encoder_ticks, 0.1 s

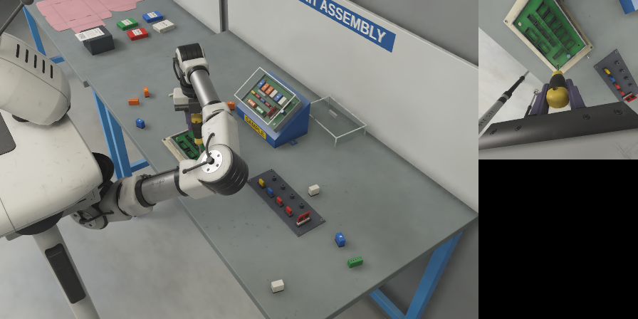R joints 49 114 -66 117 -58 99 16, 592 109 191, 0 -2 -100, 87 -50 1, 31. Torso joints 554. Base. Camera 111 -853 1044, 40 62 -68, 83 -55 -1
2606,3345,1297,3381,1390,3177,2225,31,554,0,0,2048

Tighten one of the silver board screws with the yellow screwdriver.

2607,3343,1290,3384,1389,3171,2401,22,555,0,0,2048
